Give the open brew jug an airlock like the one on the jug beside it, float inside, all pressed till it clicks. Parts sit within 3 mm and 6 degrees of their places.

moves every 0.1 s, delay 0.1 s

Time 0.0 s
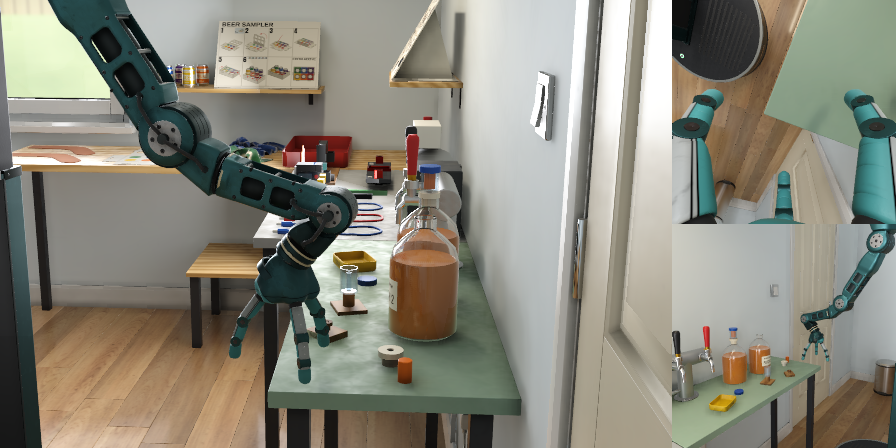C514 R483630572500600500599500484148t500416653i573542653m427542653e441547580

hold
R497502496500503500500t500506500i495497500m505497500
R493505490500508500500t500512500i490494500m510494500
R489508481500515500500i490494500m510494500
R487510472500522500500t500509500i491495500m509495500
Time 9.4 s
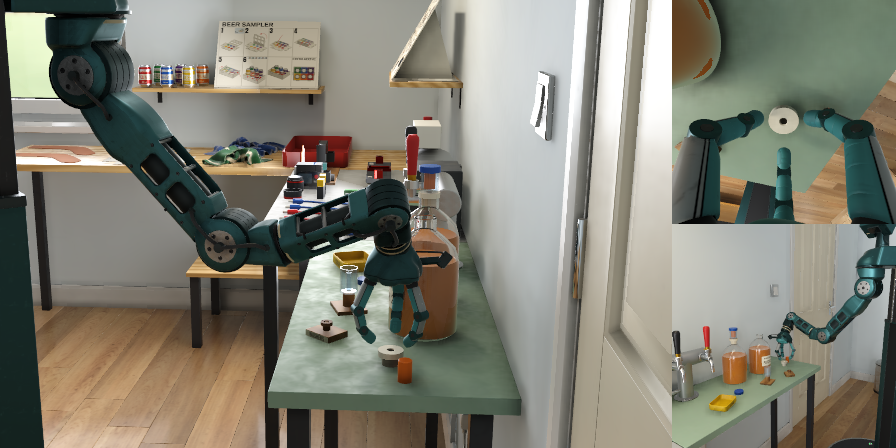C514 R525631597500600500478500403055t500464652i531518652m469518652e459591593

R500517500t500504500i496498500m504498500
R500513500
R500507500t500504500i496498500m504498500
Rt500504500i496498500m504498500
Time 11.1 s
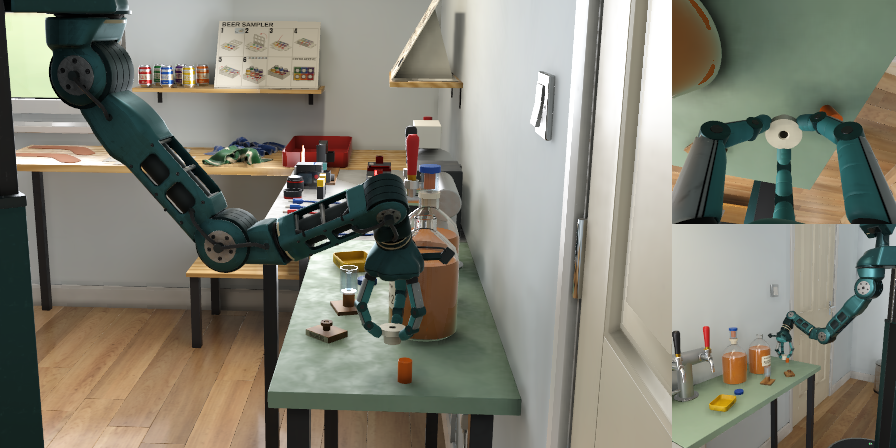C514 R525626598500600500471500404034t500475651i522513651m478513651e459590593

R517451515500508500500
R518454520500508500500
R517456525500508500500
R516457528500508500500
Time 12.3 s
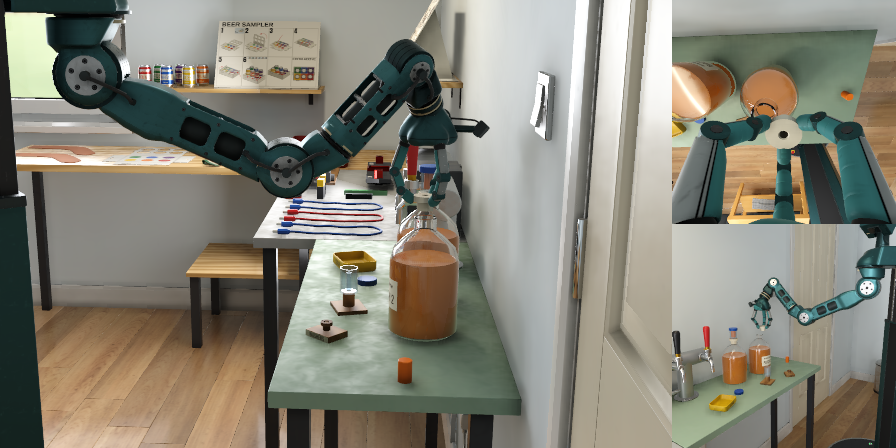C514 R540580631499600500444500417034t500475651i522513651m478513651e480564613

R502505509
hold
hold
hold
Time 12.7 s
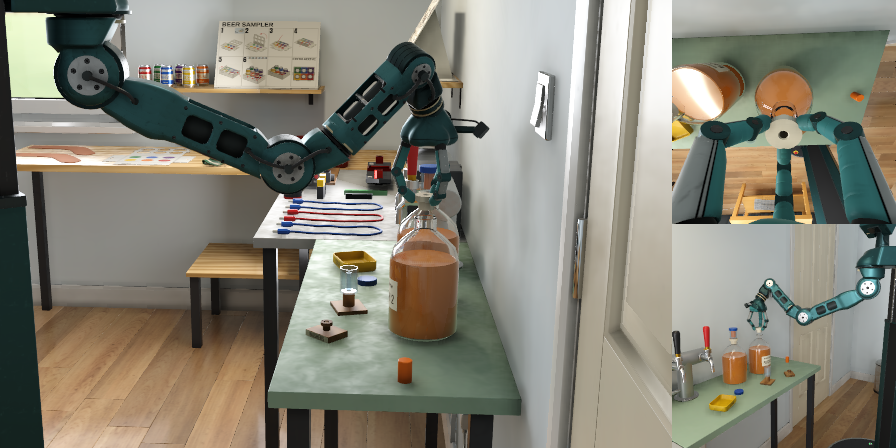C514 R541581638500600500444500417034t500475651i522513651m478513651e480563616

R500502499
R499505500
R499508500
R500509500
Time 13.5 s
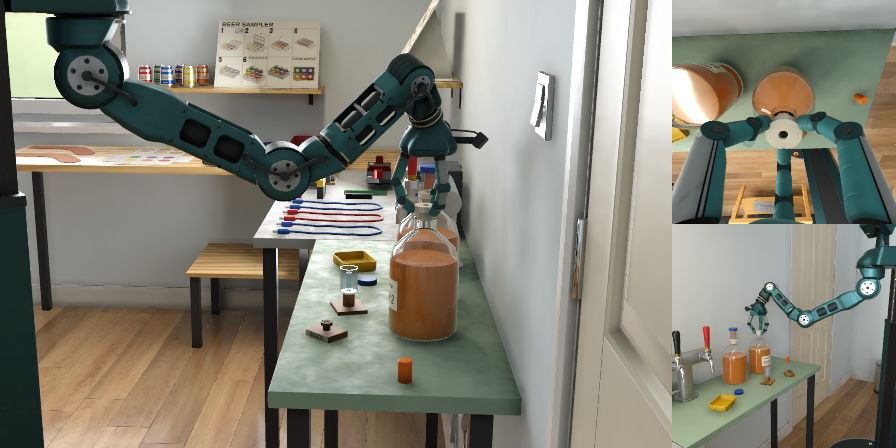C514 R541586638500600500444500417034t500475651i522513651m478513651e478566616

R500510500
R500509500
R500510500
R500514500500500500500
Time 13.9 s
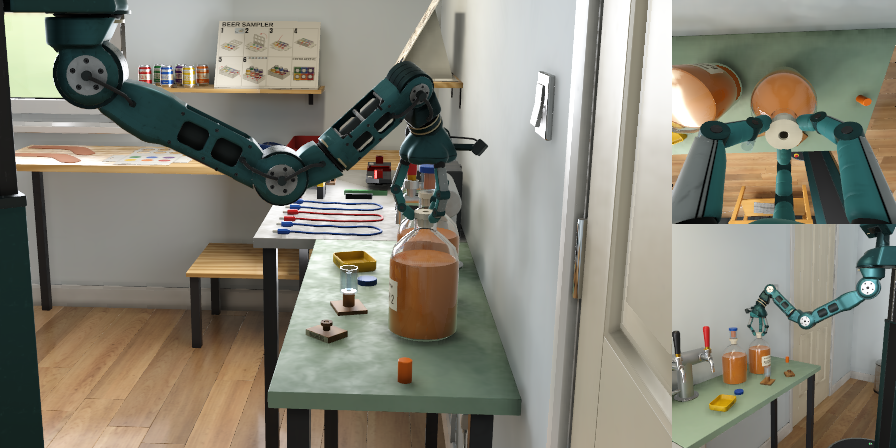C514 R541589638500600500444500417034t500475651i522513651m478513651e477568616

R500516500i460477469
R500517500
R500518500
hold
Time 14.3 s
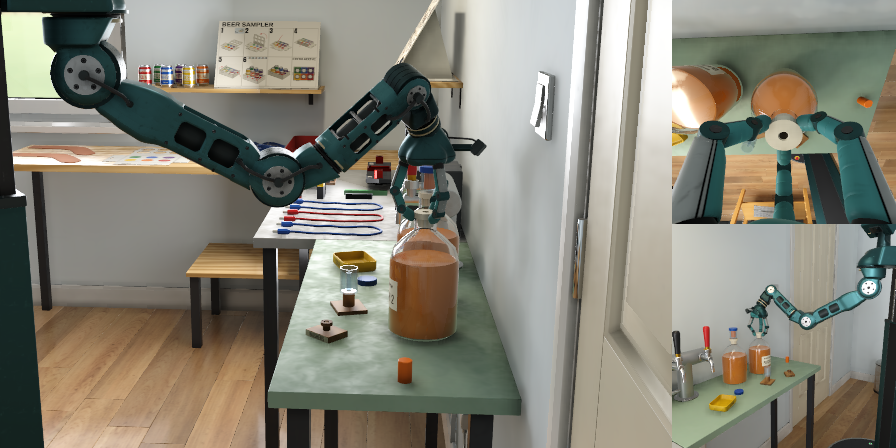C514 R541589638502600501444502417034t500475651i522513651m478513651e477569615

hold
R502505500500500502500t500518492i477487488m523487488
R501507500499500502500t500501500i499500500m501500500
R500506500499500502500t500499500i501500500m499500500
R499504500t500498500
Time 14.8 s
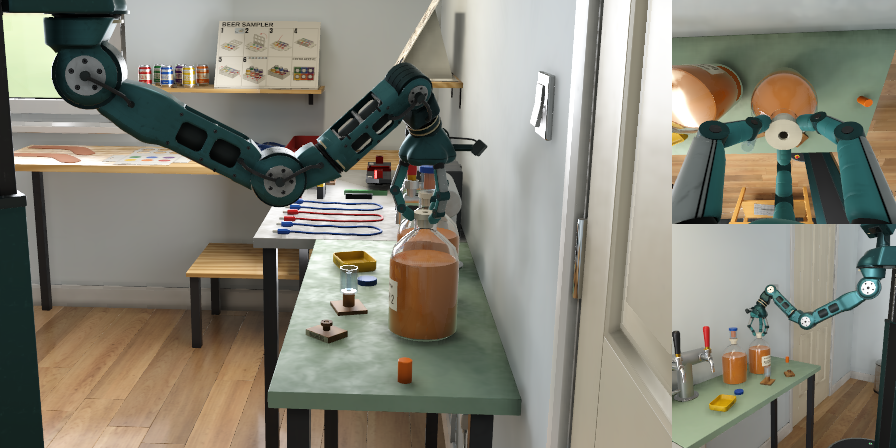C514 R541589638501600501444501417036t500474651i522513651m477513651e477569615

R500503500t500498500i501500500m499500500
R500501500t500498500i501501500m499501500
R500492500t500494501i506503501m495503501
R498483502t500497501i504502501m497502501
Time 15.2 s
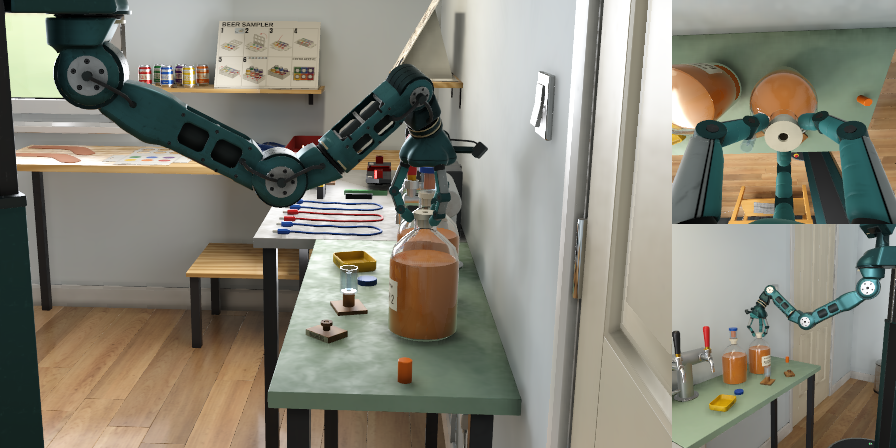C514 R541590638500600500444500417041t500471651i524514651m475514651e477569616

R492477509t500499501i502501501m498501501
R483479518
R474487528
R467497534t500497500i503502500m497502500
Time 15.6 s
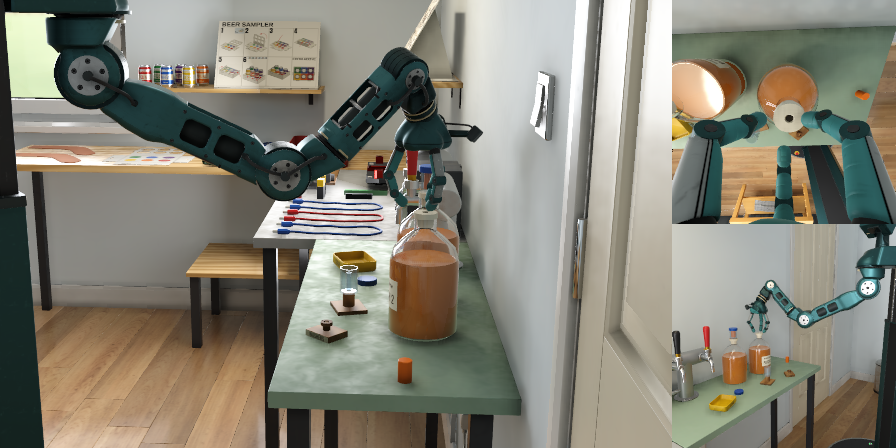C514 R538582641500600500444500417047t500468652i528516652m472516652e478567618

R465511535
R466523532t500499500i501500500m500500501
R469533527t500501500m501499500
R472538523i498499500
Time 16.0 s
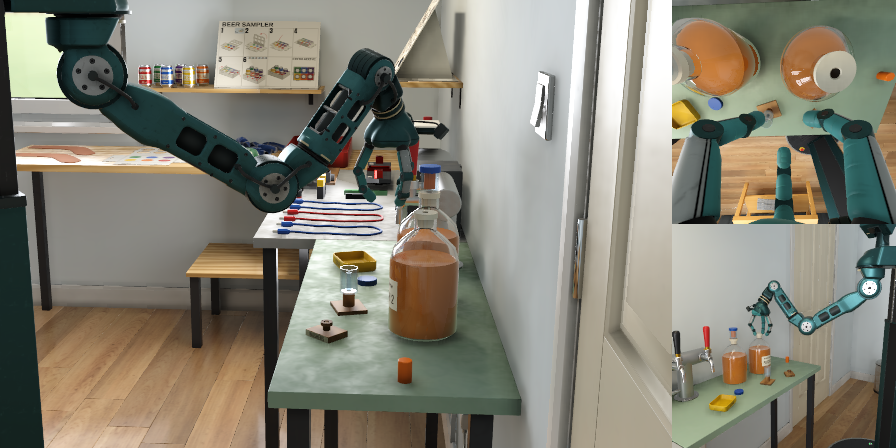C514 R524585655500600500444500417052t500466652i530517652m470517652e470575626

R475543520
R477545518
R480543515
R483538512
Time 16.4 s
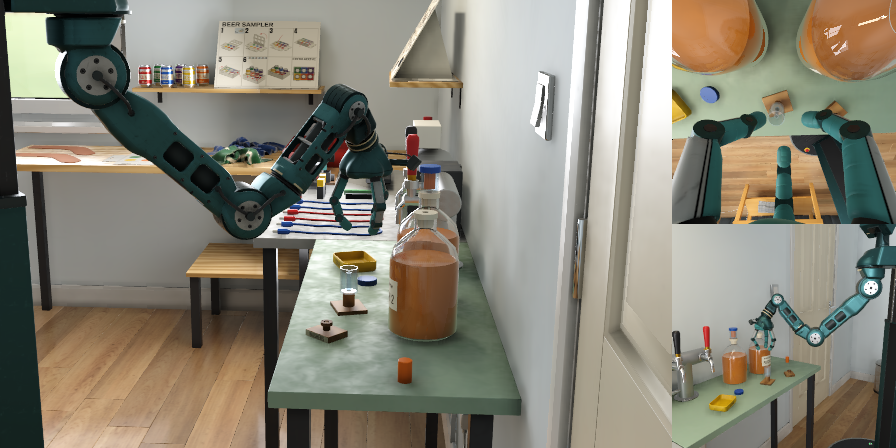C514 R514600662500600500444500417049t500467652i528516652m472516652e458588629

R487529508
R492520505
R496510502
hold
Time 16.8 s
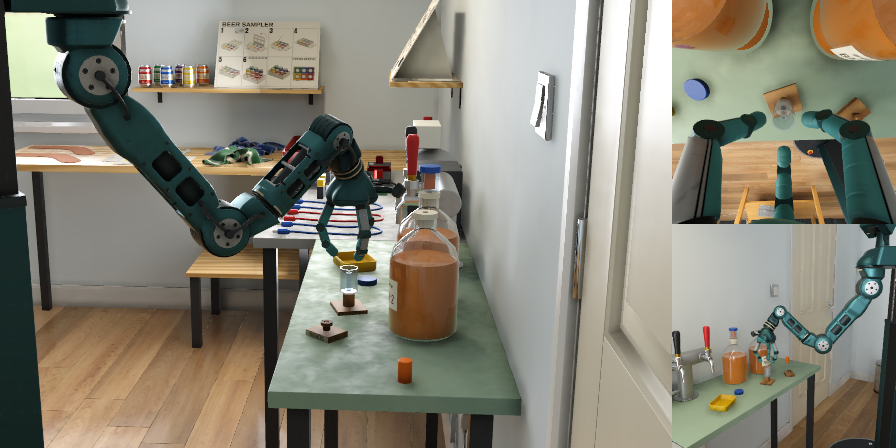C514 R508614667500600500444500417049t500467652i528516652m472516652e449595628

hold
hold
R500509500
R500518500
R499527500
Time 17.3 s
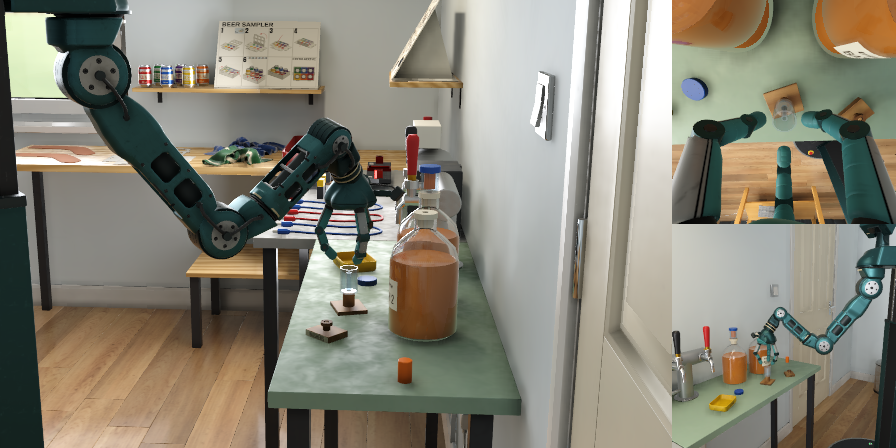C514 R507617667500600500444500417049t500467652i528516652m472516652e448595628

R500528500t500502500i498499500m502499500
R500526500t500504500i496498500m504498500
R500518500
R500509500t500504500i496498500m504498500
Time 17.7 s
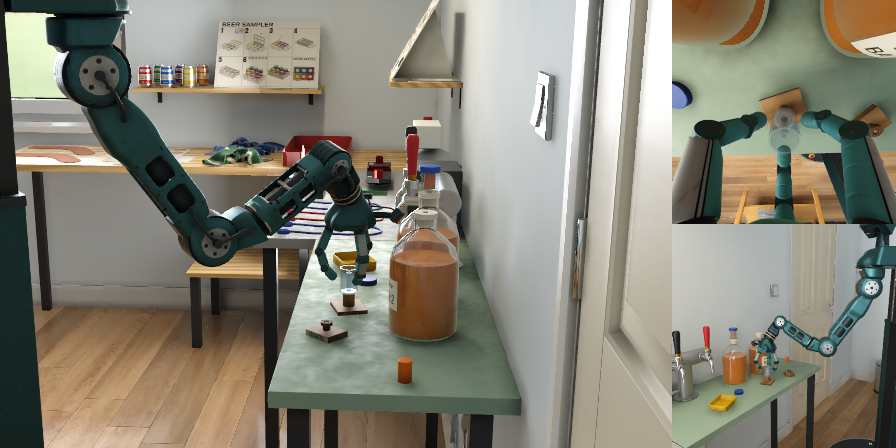C514 R507627667500600500444500417045t500469652i527515652m473516652e444598626

R500503500t500504500i496498500m504498500
Rt500504500i496498500m504498500
Rt500504500i496498500m504498500
Rt500504500i496498500m504498500
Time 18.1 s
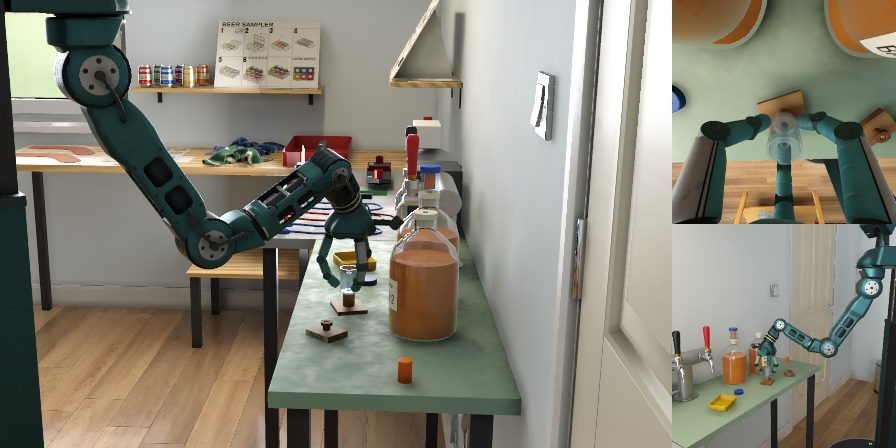C514 R507630667500600500444500417035t500474652i522513652m477513652e443599625

Rt500499500i499500500m501500500
Rt500513495i482490491m517490491
Rt500526486i467481477m533481477
R500499500t500535478i458476464m542476464
R500490500
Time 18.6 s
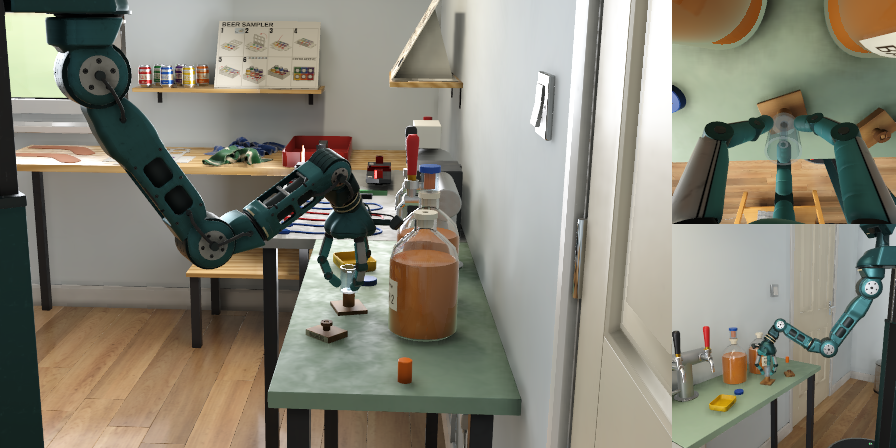C514 R507630667500600500444500417029t500477652i519511652m480512651e443599625

R501478500i461477467m541477466
R504463498500502500500
R509453495500504500500
R515448490500505500500i464480470
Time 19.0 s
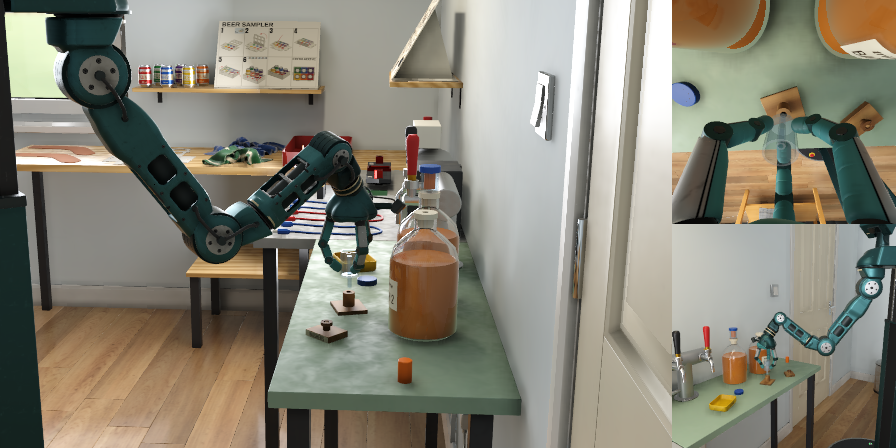C514 R508622667500600500443500418028t500477651i516510650m479512652e446597627

R521447485500506500500i466481473m542475464
R524448481500506500500
R525450479500506500500
R526452477500506500500i467482474m542474463
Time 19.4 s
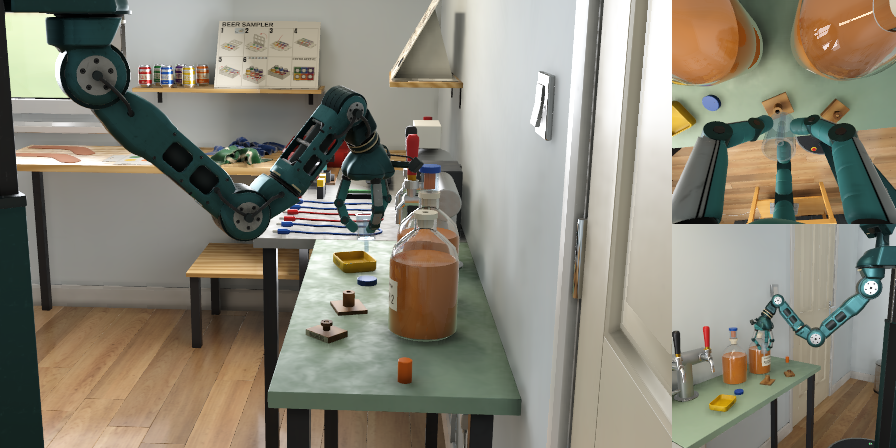C514 R516598660500600500436500423027t500476651i515509649m478513652e459587628

R527453476499506500500m542474463
R528455473499507501500i468482475m542474463
R530458471500507500500m542473463
R532468469500506500500m542473463
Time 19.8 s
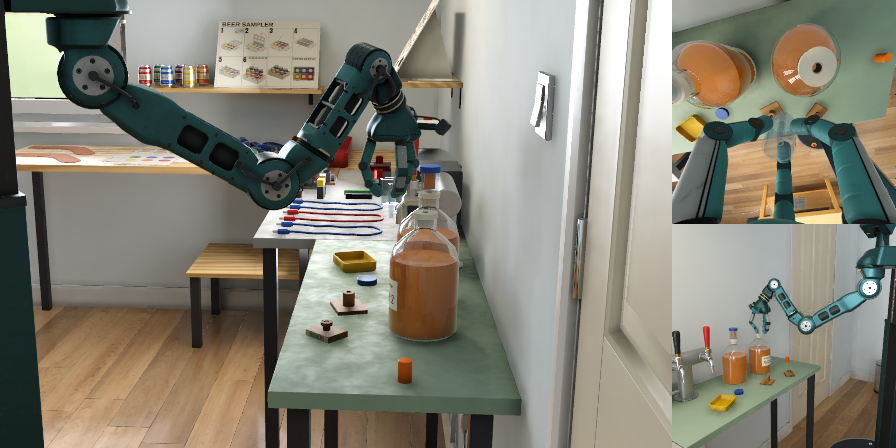C514 R528579650499600500429500430027t500476651i515509649m478513652e472573626

R532479469500505500500m542473462
R526493475500504500500m542473462
R517503484t499534478m541472462
R508506494500501499500t499534478i468482476m541472462
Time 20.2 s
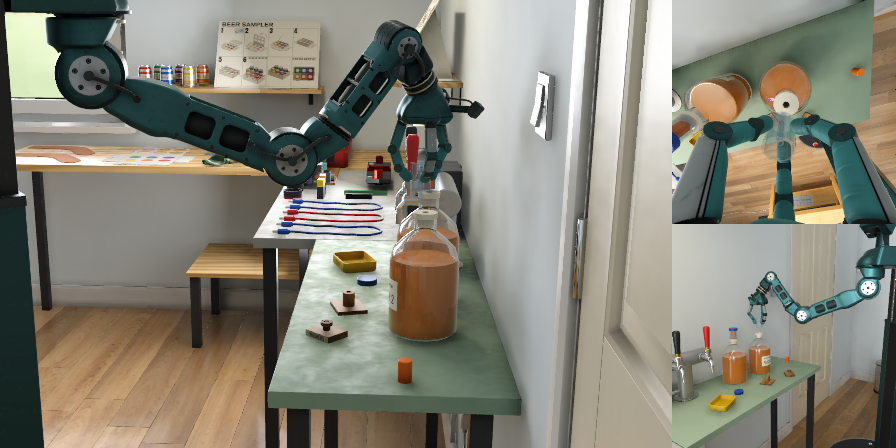C514 R540572639499600500424499435027t500476651i515509649m478513652e481561620

R503502499t499534478i468482476m541472462
Rt499535478i468483476m541472462
Rt499535478i468483477m541472462
R500499499t499535478i469483477m541472462
R500497498501500501500t499535478i469483477m541472461
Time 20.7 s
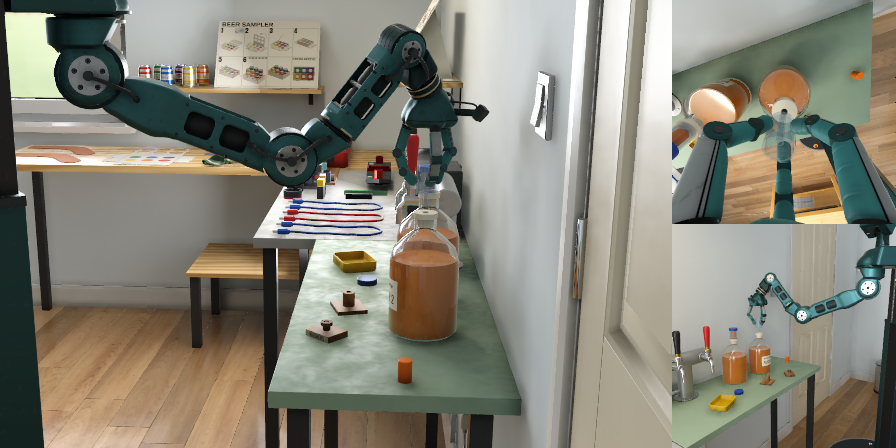C514 R541573638500600500424500435027t500476651i515509649m478513652e481561618

R500494497503500501500t499535478i469483477m541471461
R500495497504500502500t499535478i469483478m541471461
R500498497504500502500t499535478i469483478m541471461
Rt499535478i470484479m541471461
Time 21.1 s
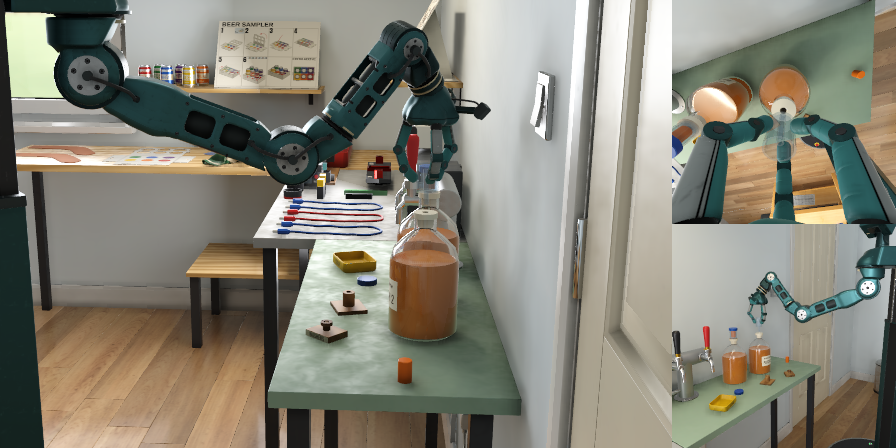C514 R541571637498600503424501435028t500476651i515509649m478513652e482560617

Rt499535478i470484479m541471461
Rt499535478i470484479m541471461
Rt499535478i470484480m541471461
R500501500t499535478i470484480m541471461
R501504500t499535478i470484480m541471461
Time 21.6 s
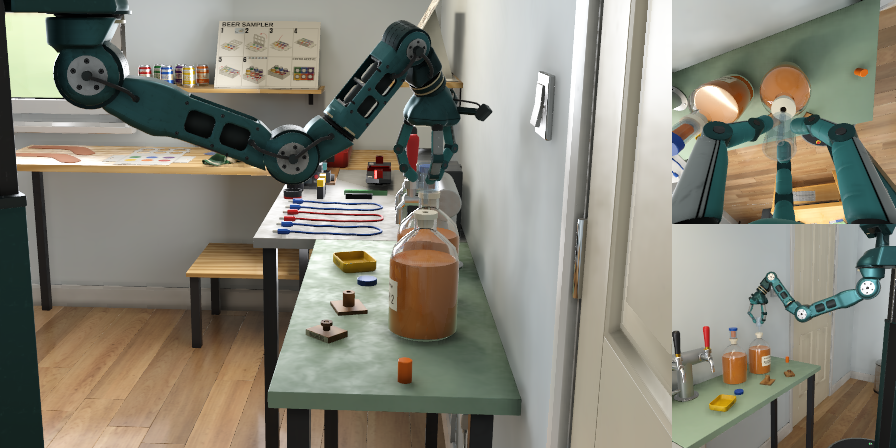C514 R541571637497600505424501435028t500476651i515509650m478513652e482559616

R501507500t499535478i470484480m541470461
R500509500t499535478i471484480m541470460
R500511500t499535478i471485480m541470460
R500512500t499535478i471485480m541470460
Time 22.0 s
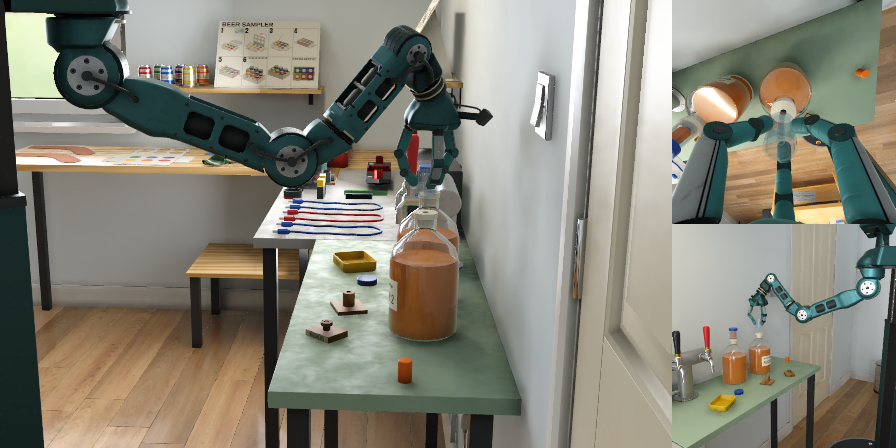C514 R541574637497600505424501435028t500476651i515509650m478512652e481561616

R500512500t499535478i471485481m541470460
R500511500t499535478i471485481m541470460
R500511500t499535478i472485481m540470460
R499511500t499535478i472485482m540470460
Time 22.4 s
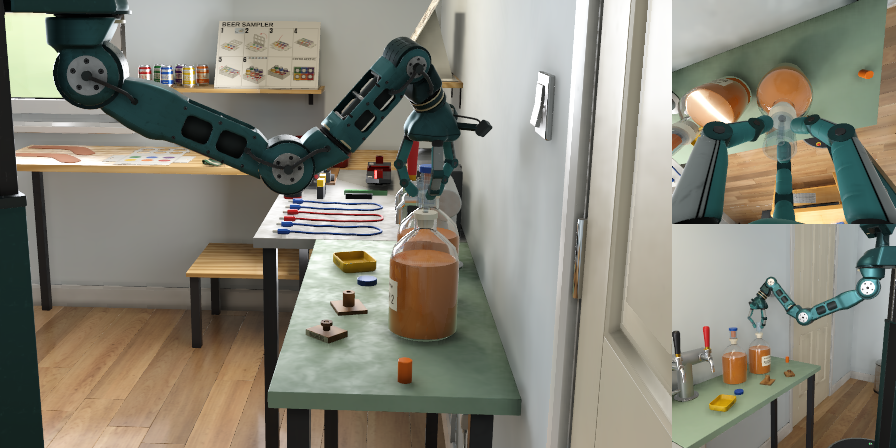C514 R541579637497600505424501435028t500477651i515509650m478512652e480564615

R500510500t499535478i472486482m540470460
R500510500t499535478i472486482m540470460
R500513500t499535477i473486482m540470460
R500515501t499535478i473486483m540470461
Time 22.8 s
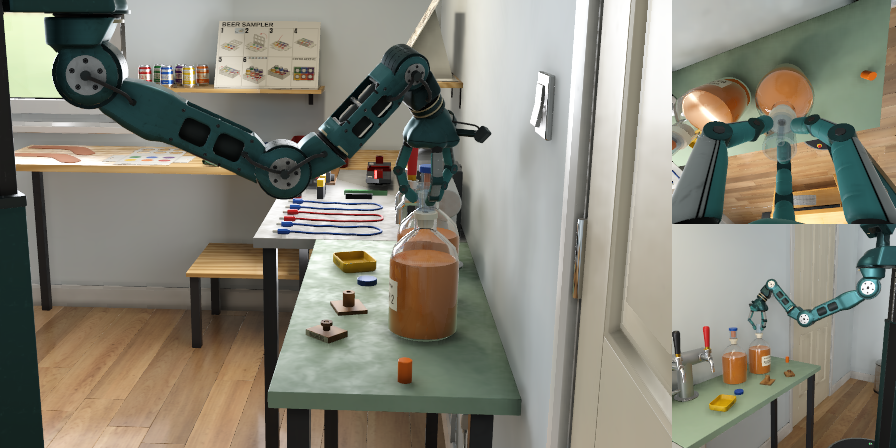C514 R541581637498600506424502435028t500476651i515509650m478512652e479566615

R500517501t500534479i464479468m542476465
hold
hold
Ri466480470
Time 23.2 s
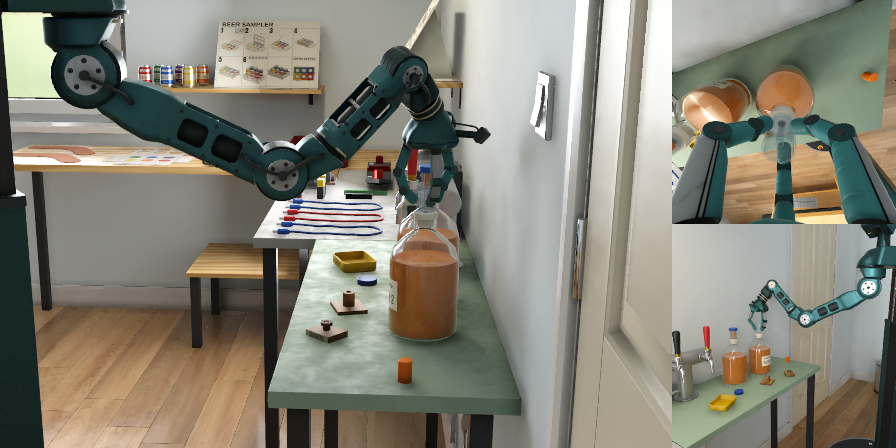C514 R541581637499600506424503435027t500476651i515508649m478513651e478566615

hold
R503503501500500500500t500527486i472484480m534480477
R501505501499500501500t500510496i489494495m513492495
R500507501499500502500t500499500i500500501m501500500
R499505501t500498500i501500500m501500500
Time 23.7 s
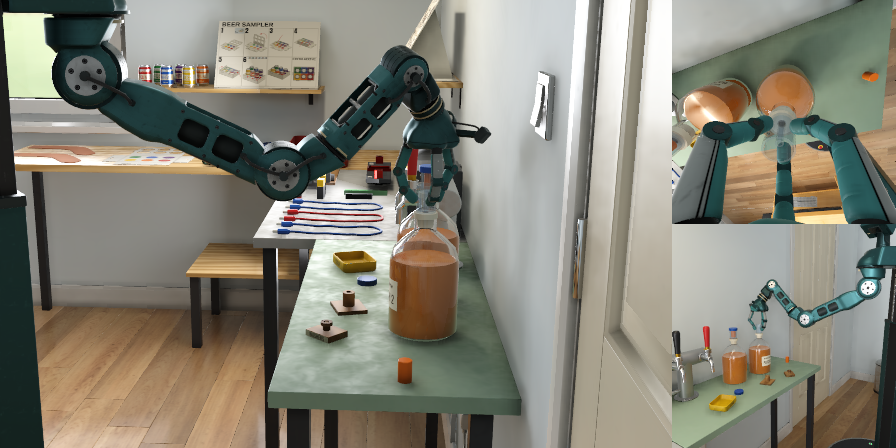C514 R542581637499600506424503435028t500476651i515509649m477513652e479566615

R500503501t500498500i501500500m499500500
Rt500499500i501501500m499501500
R500500501t500495500i506504501m496503500
R499492501t500489501i515509502m491505500
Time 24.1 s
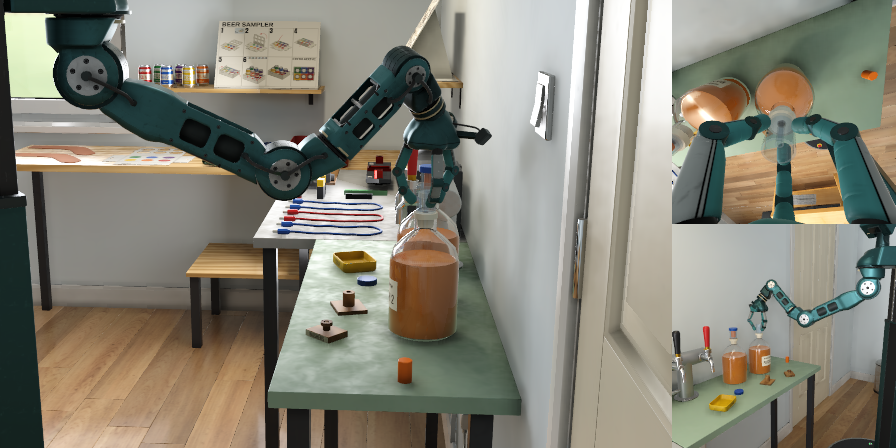C514 R542582637497600506424502435033t500473651i517510650m476514652e479566615

R500481500t500490501i516509502
R500472499t500494500i511506501m495503500
R500469495t500503500i498499501m503498500
R500472483t500510500i492495501m510494500
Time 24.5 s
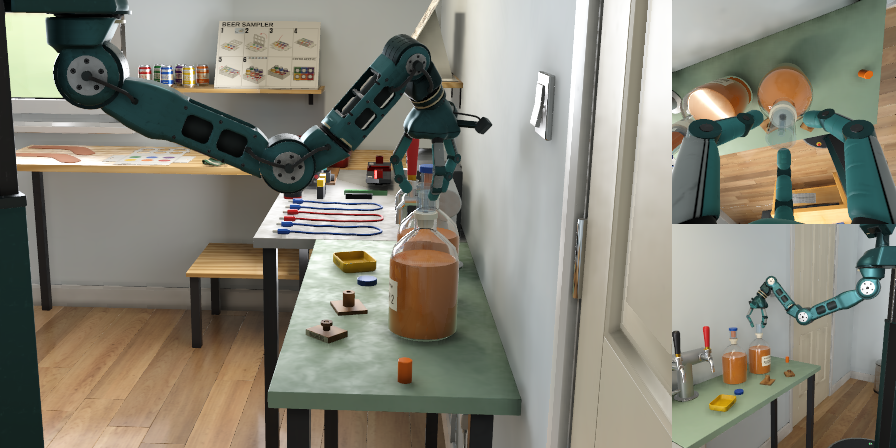C514 R541575637497600506424502435057t500463652i531518652m468519652e481562615

R499480469499500500500t500499500i501501500m499500500
R496495456t500496500i504502500
R493509450499500500500t500502500i497498500m502499500
R490523451499500500500t500504500i496498500m504498500
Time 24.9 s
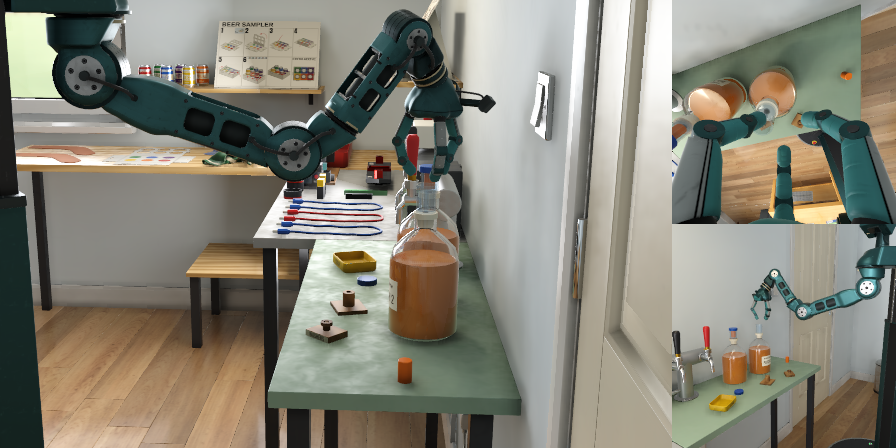C514 R541567626498600505424501435052t500465652i529517652m471517652e483558609

R489532457t500509500m504498500
R489539462499500500500t500504500i495497500m504498500
R490542465499500499500t500504500m504498500
R490544468t500507498i489494496m511493496
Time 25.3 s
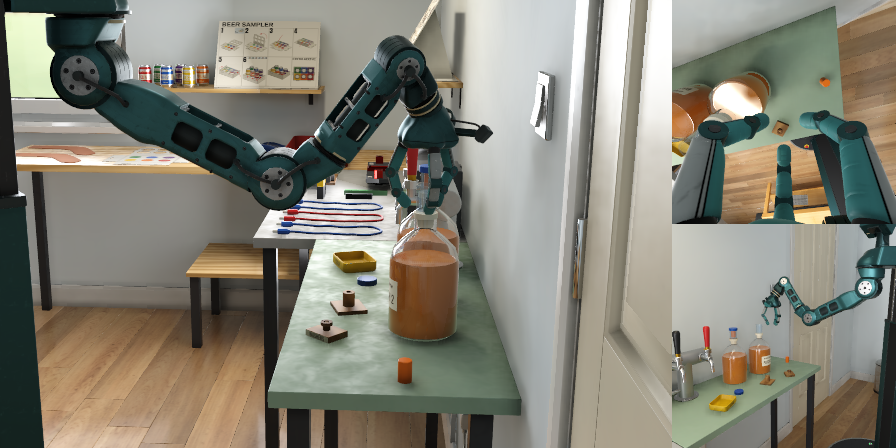C514 R537579607498600504424501435042t500472652i525515652m474515652e478568598

R490546470499500500500t500501500i499499500m501499500
R491548473498500500500t500506498i492495497m508496497
R492549475t500498501i504502502m497502502
R492550476
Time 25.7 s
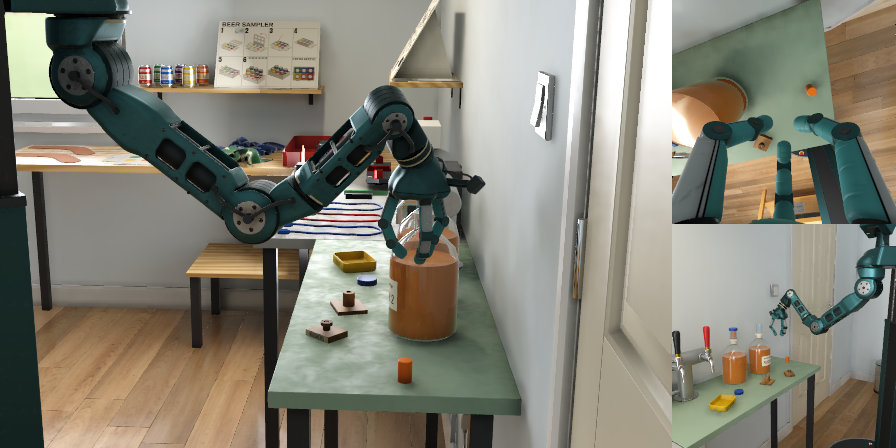C514 R533598595499600502424501435030t500476651i519511651m480512651e469580592

R492550476499500500500
R493547478499500499500
R494542481499500499500
R496532486
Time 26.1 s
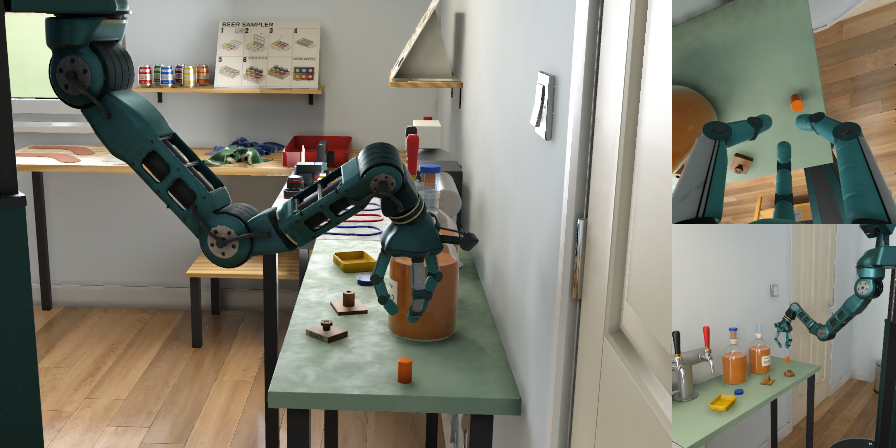C514 R530618585499600501424500435034t500475652i522513652m478513652e460589589

R498521491
R500510495
R500504499499500500500
R500500500
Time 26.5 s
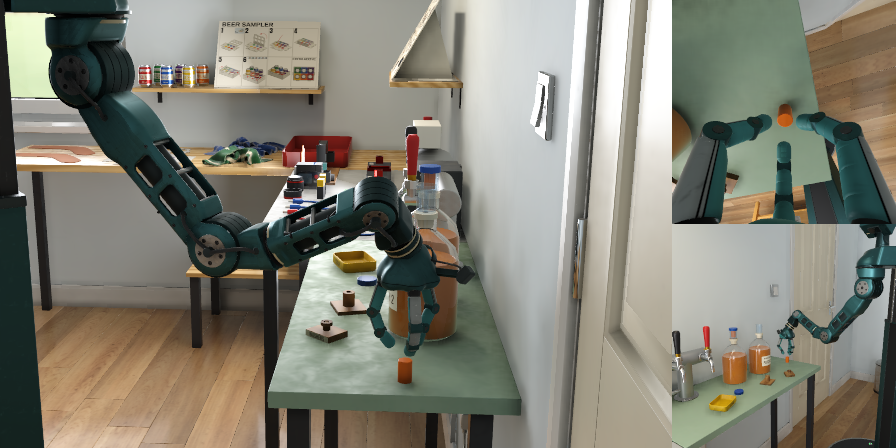C514 R529628580500600501424500435034t500475652i522513652m478513652e456591588

hold
hold
hold
R500508500
R500515500t500502500i498499500m502499500
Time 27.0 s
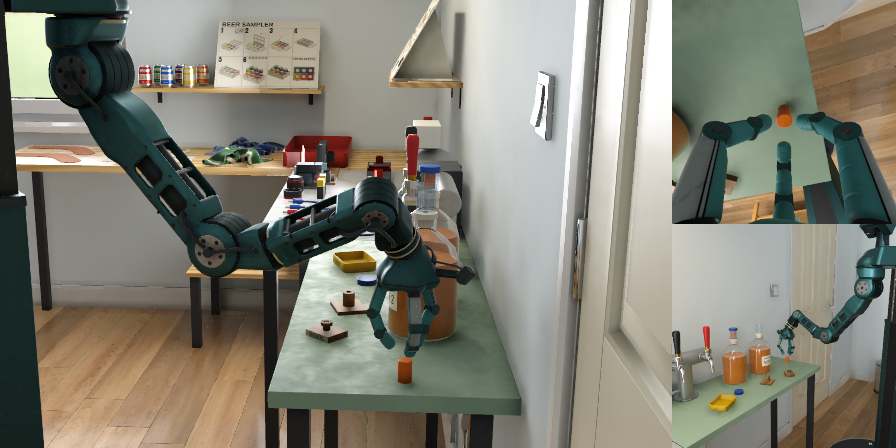C514 R529628580500600500424500435034t500475652i522513652m478513652e456591588

R500518500t500504500i496497500m504498500
R500515500
R500509500t500504500i495497500m504498500
Rt500504500i495497500m504497500
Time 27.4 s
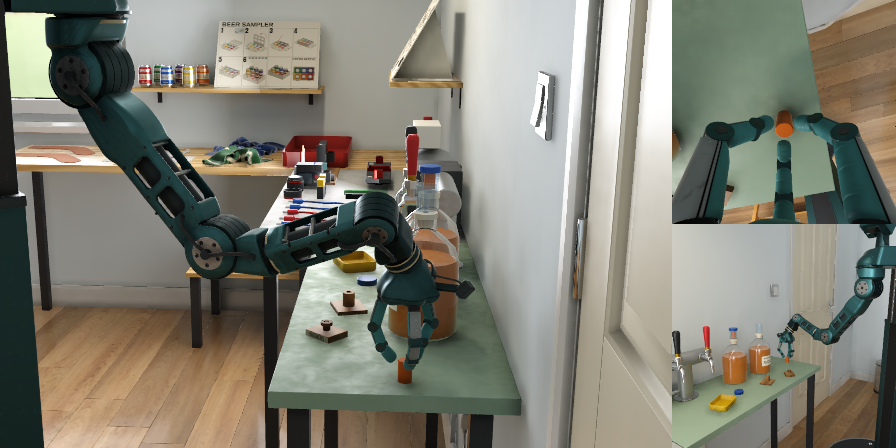C514 R529634580500600500424500435028t500478652i519511653m481511652e455592588

Rt500504500m504498500
Rt500504501i495497500m504497500
Rt500499500i498499499m501499499
Rt500504498i493496497m506496497
